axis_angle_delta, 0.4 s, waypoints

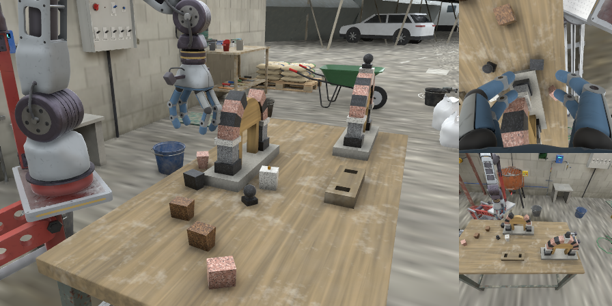R 589 -255 172, -1 0 -100, -34 94 1, 65, tips 18 -41 146, 18 41 146, -18 40 146, -18 -41 146. Base. Camera 174 -1028 423, 52 78 -35, 83 -56 0

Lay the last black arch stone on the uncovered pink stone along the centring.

position: -2.2 0.1 -9.4; rotation: -0.01 -0.11 -0.99 4.4; gripper: 6.6; thumb: 0.0 0.0 0.0; index: 0.0 0.0 0.0; middle: 0.0 0.0 0.0; ring: 0.0 0.0 0.0
base: 0.0 0.0 0.0
